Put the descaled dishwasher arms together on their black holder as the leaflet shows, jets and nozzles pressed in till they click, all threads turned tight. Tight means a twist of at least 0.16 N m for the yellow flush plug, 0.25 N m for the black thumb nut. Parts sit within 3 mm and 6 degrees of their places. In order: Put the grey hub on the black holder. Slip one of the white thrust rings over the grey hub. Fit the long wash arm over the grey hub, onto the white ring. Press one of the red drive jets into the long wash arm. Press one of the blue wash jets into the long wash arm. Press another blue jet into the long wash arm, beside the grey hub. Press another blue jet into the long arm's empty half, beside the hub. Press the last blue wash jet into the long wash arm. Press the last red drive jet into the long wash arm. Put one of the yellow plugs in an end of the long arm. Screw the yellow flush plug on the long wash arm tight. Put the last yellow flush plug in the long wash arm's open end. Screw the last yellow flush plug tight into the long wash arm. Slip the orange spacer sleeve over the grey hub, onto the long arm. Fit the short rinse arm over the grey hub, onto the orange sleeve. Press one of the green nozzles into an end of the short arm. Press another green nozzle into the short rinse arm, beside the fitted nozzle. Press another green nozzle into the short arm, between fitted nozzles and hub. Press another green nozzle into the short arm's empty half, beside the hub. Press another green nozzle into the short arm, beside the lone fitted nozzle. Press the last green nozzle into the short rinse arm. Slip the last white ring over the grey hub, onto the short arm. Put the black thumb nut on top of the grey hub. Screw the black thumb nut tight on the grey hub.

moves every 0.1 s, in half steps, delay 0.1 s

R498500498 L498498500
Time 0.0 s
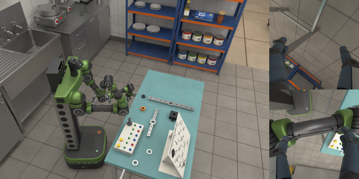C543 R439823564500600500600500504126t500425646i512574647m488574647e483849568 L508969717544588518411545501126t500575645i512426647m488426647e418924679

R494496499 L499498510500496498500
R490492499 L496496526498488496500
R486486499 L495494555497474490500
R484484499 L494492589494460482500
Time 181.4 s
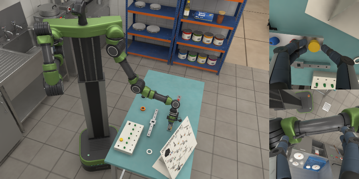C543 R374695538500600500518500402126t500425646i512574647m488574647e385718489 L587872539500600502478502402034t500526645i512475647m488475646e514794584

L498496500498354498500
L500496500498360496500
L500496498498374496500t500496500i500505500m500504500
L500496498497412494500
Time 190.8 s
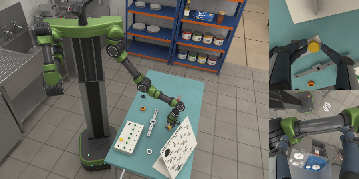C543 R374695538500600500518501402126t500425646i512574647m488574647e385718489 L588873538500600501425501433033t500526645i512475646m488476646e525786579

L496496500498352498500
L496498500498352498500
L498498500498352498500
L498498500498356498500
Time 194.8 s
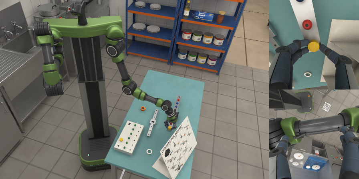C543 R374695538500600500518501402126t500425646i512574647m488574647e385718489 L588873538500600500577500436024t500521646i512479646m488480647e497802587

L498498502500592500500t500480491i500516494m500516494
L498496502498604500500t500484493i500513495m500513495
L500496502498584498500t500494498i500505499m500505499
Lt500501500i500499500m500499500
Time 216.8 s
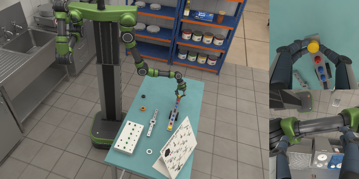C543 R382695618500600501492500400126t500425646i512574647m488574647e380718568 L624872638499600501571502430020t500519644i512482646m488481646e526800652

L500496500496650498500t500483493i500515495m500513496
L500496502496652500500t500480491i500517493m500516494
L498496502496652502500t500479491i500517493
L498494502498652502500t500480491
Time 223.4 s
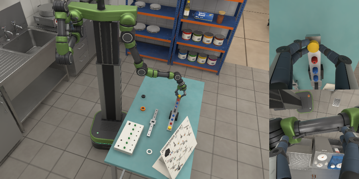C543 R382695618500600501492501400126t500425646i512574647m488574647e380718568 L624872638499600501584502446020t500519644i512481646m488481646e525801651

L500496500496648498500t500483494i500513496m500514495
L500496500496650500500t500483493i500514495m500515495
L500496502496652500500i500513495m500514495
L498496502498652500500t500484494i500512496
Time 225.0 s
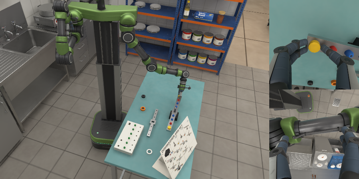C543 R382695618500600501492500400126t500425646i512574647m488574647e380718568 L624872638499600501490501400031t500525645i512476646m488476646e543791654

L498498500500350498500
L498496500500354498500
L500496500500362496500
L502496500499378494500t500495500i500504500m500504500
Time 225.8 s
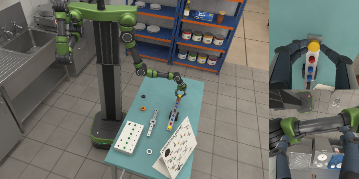C543 R382695618500600501492501400126t500425646i512574647m488574647e380718568 L624872638499600500595500470026t500522646i512478646m488479646e522802650

L498500502502542500500t500486495i500510497m500510497
L496500502500580500500t500478490i500516494m500516494
L498498502500612500500t500481492m500514495
L498498502498632498500t500484493i500515495
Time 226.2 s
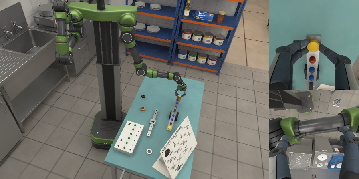C543 R382695618500600500492500400126t500425646i512574647m488574647e380718568 L624872638499600501590501456020t500518645i512480646m488481646e523801651

L500496502498644498500t500485494i500514496
L500496502498650498500m500513496
L502496502496652500500i500513496m500512496
L500496502496652500500t500486495
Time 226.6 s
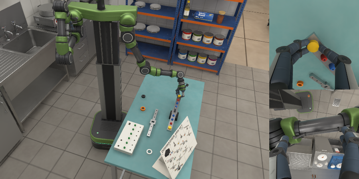C543 R382695618500600501492501400126t500425646i512574647m488574647e380718568 L623872638500600502536502407020t500518644i512481646m488482646e533797653

L500496502496652502500i500512496m500511496
L498494504498650502500t500487496i500510497m500510497
L496494502498616502500t500494498i500505499m500504499
L494492503498570502500t500500499i500499500m500499500
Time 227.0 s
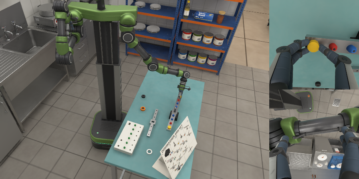C543 R382695618500600501492501400126t500425646i512574647m488574647e380718568 L624873638501600501455501411020t500519645i512481646m488482646e551786653

Lt500501500i500498500m500498500
L494496505500510502500t500502500i500497500m500497500
Lt500503500i500496500m500496500
Lt500503500
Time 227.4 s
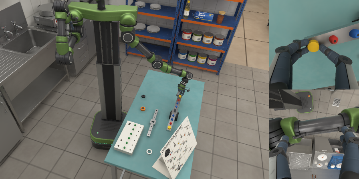C543 R382695618500600500492500400126t500425646i512574647m488574647e379718568 L624872638500600500431500428025t500521645i512478646m488480646e557780652

L498498502
Lt500502500m500498500
Lt500502500
L498498502500486500500
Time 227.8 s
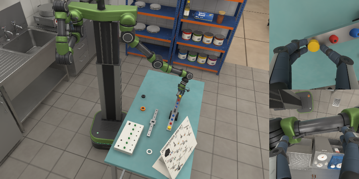C543 R382695618500600501492500400126t500425646i512574647m488574647e380718568 L624872638500600500430500428031t500524645i512475646m488477646e558779652

L498498502500446500500m500499500
L498498502500402500500t500501500
L498498502500370500500
L496496502500358498500
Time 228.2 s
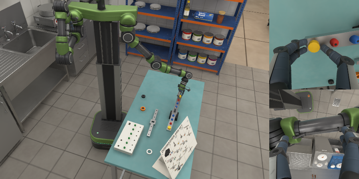C543 R382695618500600501492501400126t500425646i512574647m488574647e379718568 L624872638500600501448500414033t500526645i512475647m488475646e553784653

L496496500498352498500
L496496500498352498500
L498498500498350498500
L500498500500354498500
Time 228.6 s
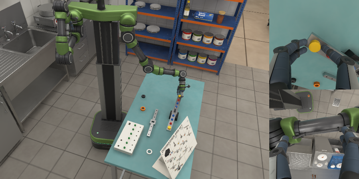C543 R382695618500600500492500400126t500425646i512574647m488574647e380718568 L624872638499600501525501403034t500526645i512475647m488475646e536796654

L500498500500360496500
L502496500499370494500t500499500i500502500m500502500
L502496500499404494500t500496500i500505500m500504500
L502496500500442496500m500504500
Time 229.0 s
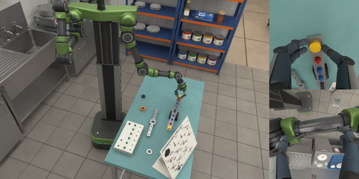C543 R382695618500600501492501400126t500425646i512574647m488574647e380718568 L624872638498600500586502450033t500526645i512476646m488475646e524801651

Lt500496500i500505500m500504500
L500498502500494498500t500496500i500503500m500504500
L498498502500528500500t500495499i500504499m500504499
L498498502502568500500t500488495i500510496m500509497
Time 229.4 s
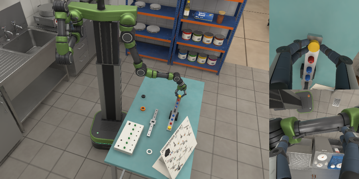C543 R382695618500600501492500400126t500425646i512574647m488574647e380718568 L624872638500600499596500473024t500522645i512480647m488480646e522802650

L498498502500604500500t500484494i500514495m500511496
L498498502500628500500t500486495i500512496
L500498502498642498500t500484494i500515495m500512496
L500496502498648498500t500482493i500517494m500514495
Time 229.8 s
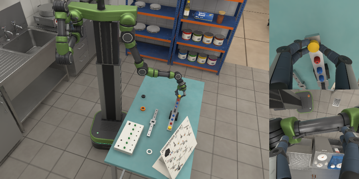C543 R382695618500600501492501400126t500425646i512574647m488574647e380718568 L624872638499600501574502433020t500519644i512481646m488482646e526800652

L500496500496652498500t500480492i500518494m500515495
L500496502496652500500t500481492i500517494
L500496502496652502500i500516494m500514495
L498496502498650502500t500482493m500513495
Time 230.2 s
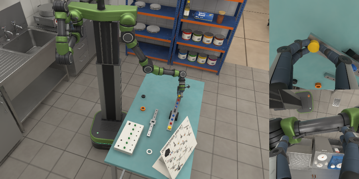C543 R382695618500600501492501400126t500425646i512574647m488574647e380718568 L624873638501600501502501400020t500519644i512482646m488483646e540793654

L496494502498630502500t500490496i500509497m500507497
L494494503498586502500t500499500i500501500m500501500
L494494503t500501500i500499500m500499500
Lt500502500i500498500m500497500
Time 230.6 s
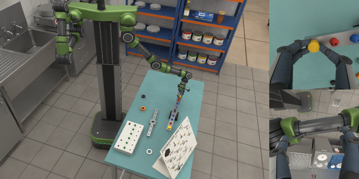C543 R382695618500600501492501400126t500425646i512574647m488574647e380718568 L624873638501600500435501424021t500520644i512482646m488482646e556781652

L496496502500482502500t500503500i500497500m500496500
L496496502500436502500i500497500
L498498502500394500500
L498498502500366500500t500501500i500497500m500497500
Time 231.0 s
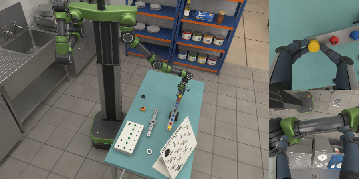C543 R382695618500600500492500400126t500425646i512574647m488574647e379718568 L624872638500600500438500421028t500524645i512479647m488479646e556781652

L496498502500356500500t500502501i500497500
L496496500498352500500
L496496500498352498500m500499501
L498496500498350496500m500499501
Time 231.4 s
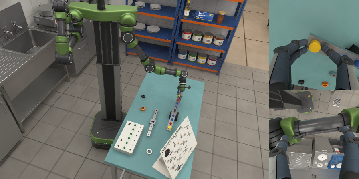C543 R382695618500600501492500400126t500425646i512574647m488574647e380718568 L624872638499600501509501400033t500526645i512475647m488476646e540794654

L500498500500354496500
L500498500500362496500
L502496500500376496500t500495500i500504500m500505500
L502496500500412496500i500505500
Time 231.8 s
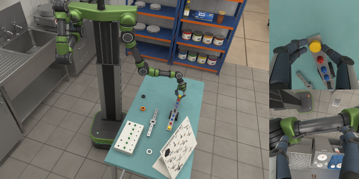C543 R382695618500600501492501400126t500425646i512574647m488574647e380718568 L624872638498600500578502438034t500526646i512475647m488475647e526800652

L502496500500450496500t500499500i500505500m500506500
Lt500497499i500502499m500502499
Lt500489496i500507497m500508497
Lt500481493i500513496m500514495
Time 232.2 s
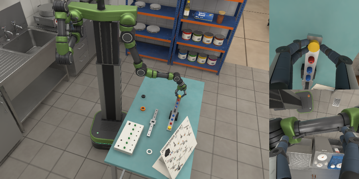C543 R382695618500600501492501400126t500425646i512574647m488574647e380718568 L624872638500600500596500472025t500522646i512480646m488480647e522802650

Lt500476490i500518494m500518493
Lt500478490m500518493
Lt500479491i500517494
L498498502500520500500t500482492i500515494m500516494
L498498502500556500500t500483493i500515495m500515495
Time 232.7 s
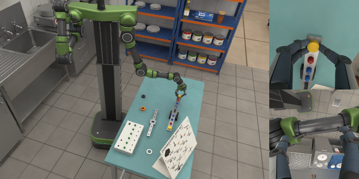C543 R382695618500600500492500400126t500425646i512574647m488574647e380718568 L624872638500600500596500473019t500518644i512481646m488482646e522802650

L498498502500592500500i500514495
L498498502500622498500t500484493m500514495
L498498502498638498500
L500496502496648498500t500484494i500513496
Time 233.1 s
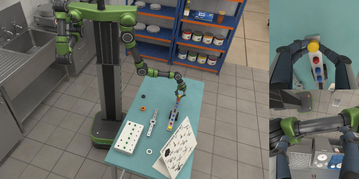C543 R382695618500600501492501400126t500425646i512574647m488574647e380718568 L624873638499600501578502437020t500518644i512481646m488482646e526800652

L502496502496650500500
L500496502496650500500
L500496502498650500500
L498496502498650502500
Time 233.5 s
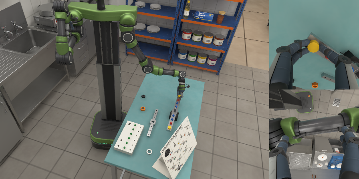C543 R382695618500600501492501400126t500425646i512574647m488574647e380718568 L624873638500600501508501400020t500519644i512482646m488482646e539794654

L496494502498640502500t500489496i500509497m500509497
L494494503498600504500t500497499i500503499m500503499
Lt500501500i500499500m500499500
Lt500502500i500498500m500498500
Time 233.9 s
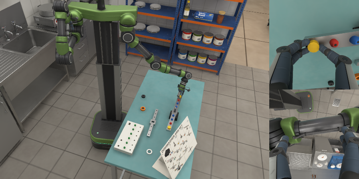C543 R382695618500600501492500400126t500425646i512574647m488574647e380718568 L624873638501600500437501422021t500520645i512481646m488482646e556781652

L496496502500496500500t500503500i500497500m500496500
L498496502500452500500t500503500i500497500
L498498502500406500500i500497500m500497500
L498498502500372500500t500502500m500497500
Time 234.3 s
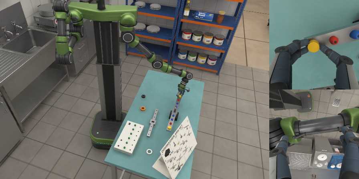C543 R382695618500600500492500400126t500425646i512574647m488574647e379718568 L624872638500600500435500424028t500523645i512478646m488478646e557780652

L496498502500358500500t500502500i500498500
L496496502498352498500
L496496500498352498500
L498496500498350498500
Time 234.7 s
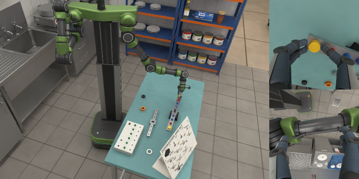C543 R382695618500600501492500400126t500425646i512574647m488574647e380718568 L624873638499600501503501400033t500525645i512476646m488476646e541793654

L500498500500352498500t500501501
L500498500500360496500
L502498502500368496500t500499500i500501500m500501500
L502496500499400494500t500495500i500504501m500504501
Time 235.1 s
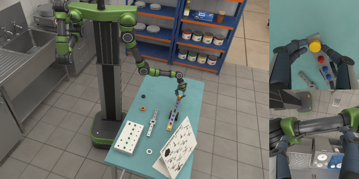C543 R382695618500600501492501400126t500425646i512574647m488574647e380718568 L624873638498600501575502433034t500527646i512475646m488475646e527800652

L502496502499438494500t500495500
Lt500495500i500505500m500505500
Lt500496499
L498498500500524500500t500488496i500510497m500510497
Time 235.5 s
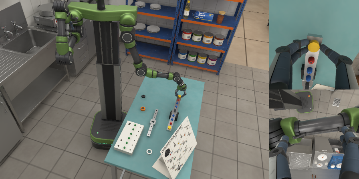C543 R382695618500600501492501400126t500425646i512574647m488574647e380718568 L624872638500600500596500472025t500522646i512479647m488479647e522802650

L498498500500564500500t500482493i500514495m500514495
L498498500500602502500
L498498502500626500500t500485495m500512496
L500498502498640498500t500487495i500512496m500511496
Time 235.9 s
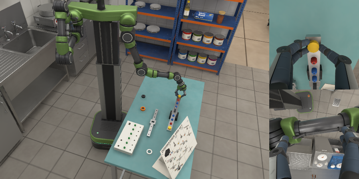C543 R382695618500600500492500400126t500425646i512574647m488574647e380718568 L624873638499600500586501449020t500519645i512481646m488482646e524801651

L500496502498648498500i500511496
L500496500496650498500t500488496m500510497
L500496502498652500500i500510497
L498496502498652502500
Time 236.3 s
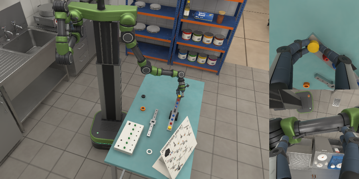C543 R382695618500600501492501400126t500425646i512574647m488574647e380718568 L624873638500600501524501403020t500519645i512481646m488482646e536796653

L498496502498652502500t500488496
L496494502498634502500t500493497i500506498m500506498
L496494502498590504500t500499500i500501500m500501500
Lt500501500i500499500m500499500
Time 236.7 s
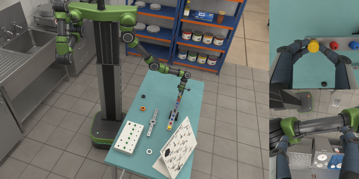C543 R382695618500600501492501400126t500425646i512574647m488574647e380718568 L624873638501600500446501416020t500519645i512482646m488482646e553784653

Lt500502500i500497500m500497500
Lt500503500i500496500m500496500
Lt500503500i500496500m500496500
Lm500497500
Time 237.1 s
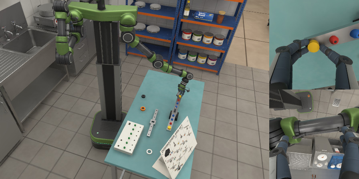C543 R382695618500600500492500400126t500425646i512574647m488574647e379718568 L624873638500600500430500428026t500522645i512479647m488479646e559778652

Lt500502500i500498500m500498500
L498498502500496500500t500502500m500498500
L498498502500462498500i500499500
L498498502500418498500
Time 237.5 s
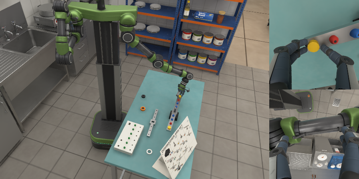C543 R382695618500600501492500400126t500425646i512574647m488574647e380718568 L624873638499600500430500428032t500525645i512476647m488476647e559778652

L496498502500380500500
L496496502498360500500
L496496502498354498500
L496498500498352498500
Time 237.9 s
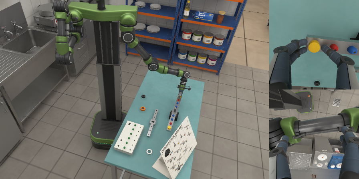C543 R382695618500600501492501400126t500425646i512574647m488574647e379718568 L624873638499600501477501403034t500526645i512475647m488475647e547789654

L498498500498352498500
L500498500498352498500
L500498500500358496500
L500496500500364496500
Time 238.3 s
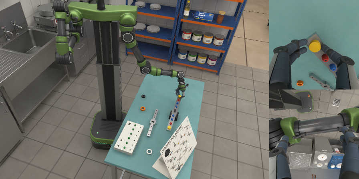C543 R382695618500600501492500400126t500425646i512574647m488574647e380718568 L624873638498600500555501417034t500526645i512475647m488475647e531798653

L500496500500388496500t500496500i500505500m500505500
L502496502500426496500
Lt500496500i500505500m500505500
Lt500498500i500501500m500501500
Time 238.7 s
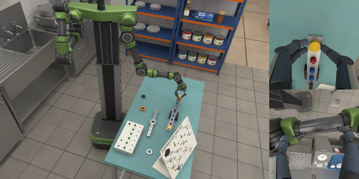C543 R382695618500600501492501400126t500425646i512574647m488574647e380718568 L624872638499600499594501467028t500523645i512478647m488478647e523801650

L498498502502514500500t500494499i500505499m500505499
L498498500502552500500t500485495i500512496m500512496
L496498500500590500500t500477490i500519493m500518493
L498498502500620500500t500480491m500516494
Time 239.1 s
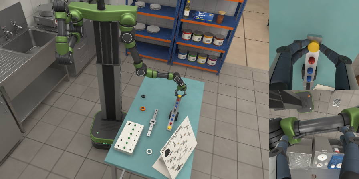C543 R382695618500600500492500400126t500425646i512574647m488574647e380718568 L624872638499600500594501465021t500520645i512481646m488481646e523801650

L498498502498636498500t500482492i500516494m500515495
L500496500496646498500t500484494i500515495m500514496
L500498500496650498500t500485494i500514495m500513496
L500496502496652500500
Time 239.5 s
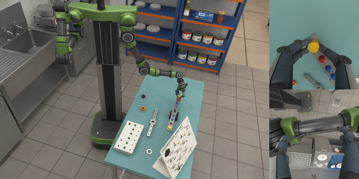C543 R382695618500600501492501400126t500425646i512574647m488574647e380718568 L624873638499600502549502413020t500519644i512482646m488482646e531798653

L500496502498652500500t500486495i500513496m500512496
L498496502498650502500t500487495m500511496
L496494502498642502500t500490496i500509497m500508497
L496494502498604504500t500496499i500503499m500503499
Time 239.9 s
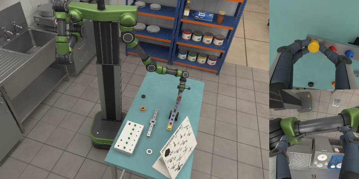C543 R382695618500600501492501400126t500425646i512574647m488574647e380718568 L624873638501600501469501405020t500519644i512482646m488482646e547788653

Lt500501500i500499500m500499500
Lt500502500i500498500m500498500
L494496503500500502500t500502500i500497500m500496500
L496496502500456500500t500503500i500496500m500496500
